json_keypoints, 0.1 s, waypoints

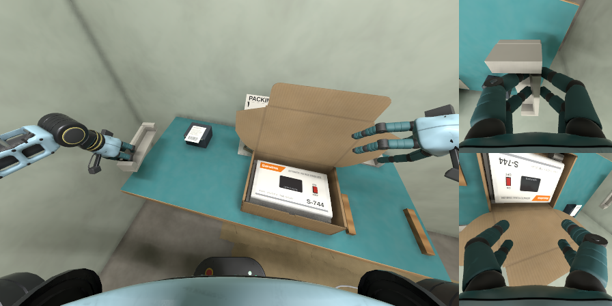R 371 -342 362, 40 39 -83, -1 91 41, 79, tips 19 -48 131, 19 47 131, -19 47 132, -19 -48 131. L 485 398 181, 37 -6 -93, 7 100 -3, 9, tips 19 12 130, 19 -13 130, -19 -12 131, -19 13 131. Base. Head 0 51. Camera 127 8 645, 62 0 -78, 0 -100 1
{"right": {"points": [322.6, -387.7, 462.0, 371.7, -386.6, 341.8, 370.3, -296.5, 382.9], "thumb": [18.5, -47.7, 131.2], "index": [18.6, 47.5, 131.4], "middle": [-18.6, 47.0, 131.6], "ring": [-18.6, -47.5, 131.3]}, "left": {"points": [440.1, 405.3, 291.9, 486.0, 412.9, 180.4, 484.0, 383.9, 181.3], "thumb": [18.5, 12.3, 130.0], "index": [18.6, -13.0, 130.2], "middle": [-18.6, -12.4, 131.0], "ring": [-18.6, 12.7, 130.6]}, "base": [0.0, 0.0, 0.000], "head": [0.004, 0.896]}

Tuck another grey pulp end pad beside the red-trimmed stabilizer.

{"right": {"points": [318.4, -397.6, 447.1, 365.3, -385.9, 326.5, 363.9, -299.3, 375.4], "thumb": [18.5, -47.9, 131.1], "index": [18.6, 46.8, 131.4], "middle": [-18.6, 47.4, 131.6], "ring": [-18.6, -46.9, 131.3]}, "left": {"points": [410.9, 370.8, 294.1, 452.4, 353.6, 182.4, 450.8, 334.1, 186.6], "thumb": [18.5, -1.2, 123.7], "index": [18.6, 6.9, 120.2], "middle": [-18.6, 12.6, 117.1], "ring": [-18.6, -10.9, 117.9]}, "base": [0.8, 0.1, 0.001], "head": [0.008, 0.896]}
